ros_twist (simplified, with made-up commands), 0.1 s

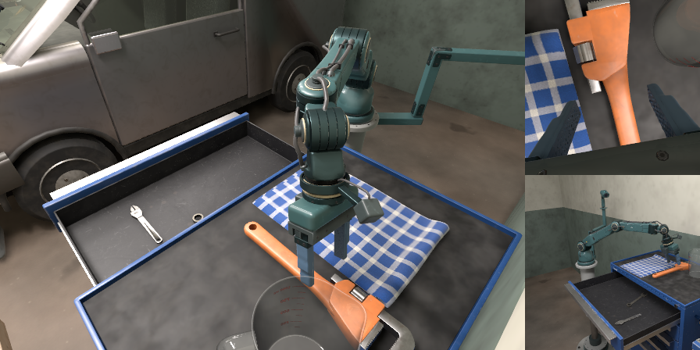R 666 -180 169, 30 8 -95, 69 -71 16, 76. Camera 964 -264 603, -76 -3 -65, -4 100 -1

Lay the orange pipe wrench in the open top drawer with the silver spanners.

twist: {linear: {x: 0.005, y: 0.014, z: -0.036}, angular: {x: 0.02, y: 0.09, z: 0.04}}
gripper: {position: 0.076}
